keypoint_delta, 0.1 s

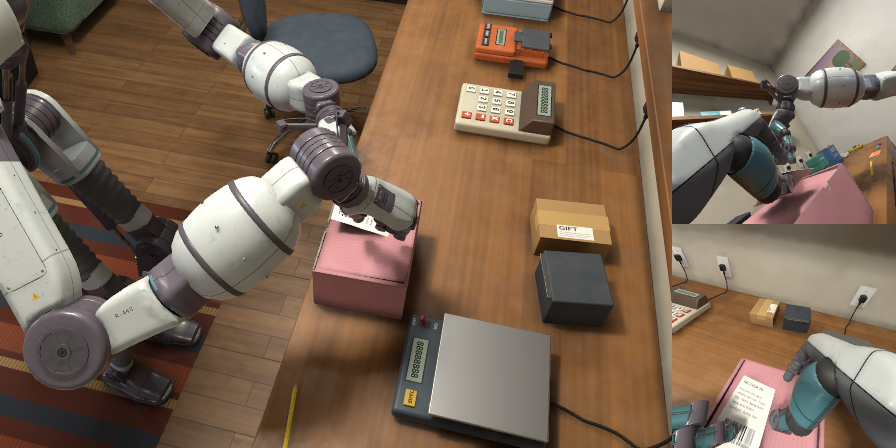R 79 827 735, -10 91 40, 95 21 -24, 33, tips 21 21 153, 21 94 154, 9 54 93. L 20 833 825, 21 51 -83, -17 86 48, 8, tips 22 -38 153, 24 -78 155, 9 -54 93. Base. Camera 1743, 0 75 66, 100 0 0

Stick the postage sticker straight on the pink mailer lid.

R500500504496499500504501498t500500501i500501501m500500500 L504502490501495497500503502t500500500i500500500m500500499 B500500500
